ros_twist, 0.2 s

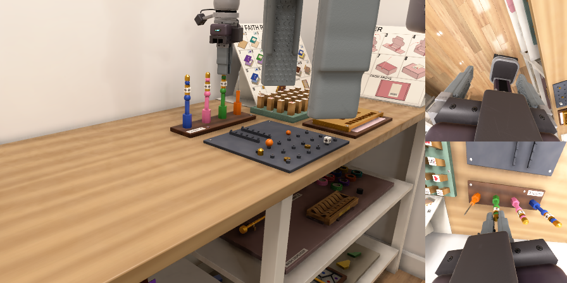R 381 -583 144, 0 0 -100, 57 82 0, 12. L 470 197 254, 0 0 -100, 0 -100 0, 94. Base. Camera 576 457 303, -15 -93 -33, -99 15 3

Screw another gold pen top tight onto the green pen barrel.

right_twist: {linear: {x: 0.001, y: -0.003, z: 0.000}, angular: {x: 0.00, y: -0.01, z: -0.09}}
right_gripper: {position: 0.008}
left_twist: {linear: {x: 0.000, y: 0.000, z: 0.000}, angular: {x: 0.00, y: 0.00, z: 0.00}}
left_gripper: {position: 0.094}
cmd_vel: {linear: {x: 0.000, y: 0.000}, angular: {z: 0.00}}
